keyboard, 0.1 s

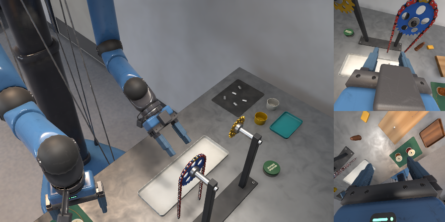R -202 736 370, 1 100 -2, -96 1 -28, 94. L 37 823 631, 61 52 -60, -70 0 -71, 59. Camera 1032, 0 73 69, 100 0 0

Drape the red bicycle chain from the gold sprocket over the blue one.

L> a6 r8 w5 i1 z35
